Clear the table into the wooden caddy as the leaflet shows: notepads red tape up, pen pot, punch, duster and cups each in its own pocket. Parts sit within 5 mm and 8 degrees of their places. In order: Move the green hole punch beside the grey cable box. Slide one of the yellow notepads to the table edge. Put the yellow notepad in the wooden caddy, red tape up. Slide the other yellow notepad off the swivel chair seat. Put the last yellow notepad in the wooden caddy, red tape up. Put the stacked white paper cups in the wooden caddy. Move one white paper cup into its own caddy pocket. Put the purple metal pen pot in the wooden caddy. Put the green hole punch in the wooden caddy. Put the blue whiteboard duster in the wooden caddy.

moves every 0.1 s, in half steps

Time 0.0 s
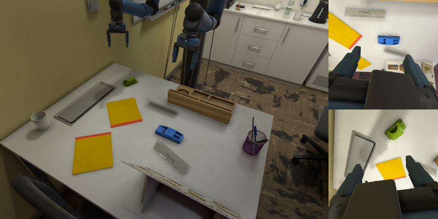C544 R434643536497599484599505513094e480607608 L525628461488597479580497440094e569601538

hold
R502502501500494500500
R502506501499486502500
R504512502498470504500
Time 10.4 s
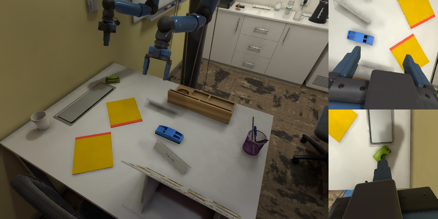C544 R413646543485593465407499536000e480608615 L491636445480587454408500540094e554594532

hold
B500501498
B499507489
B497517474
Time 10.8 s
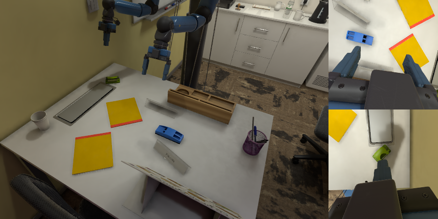C544 R412646544485593465407499538000e481608615 L489636445480587455409500541094e554593532

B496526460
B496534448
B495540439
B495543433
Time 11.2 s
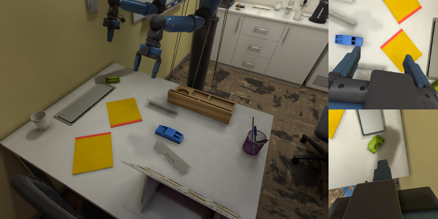C544 R416646561480593468414499552000e495608620 L477636451473587458416500555094e554593527

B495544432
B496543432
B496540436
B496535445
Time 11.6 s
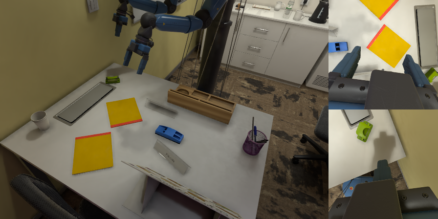C544 R425646581473593473427499568000e514608623 L461636461465587465429500571094e552593520

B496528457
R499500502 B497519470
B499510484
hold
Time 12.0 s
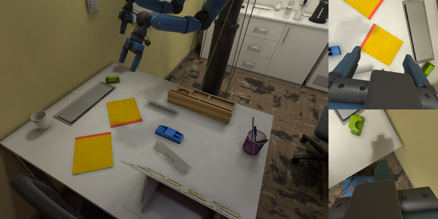C544 R430645590471592476434499575000e523608623 L455636467461587469437500577094e551593516

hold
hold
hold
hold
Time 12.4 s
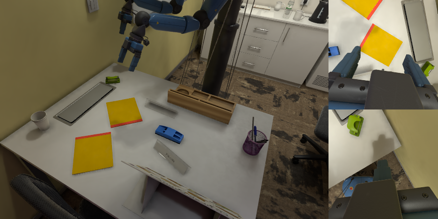C544 R429646591471593476434499575000e523608623 L454636468462587469437500577094e550593516

hold
R503502499 L503502499
R499512502e500510500 L499510502e500510500
R497522501e500524500 L497522501e500524500
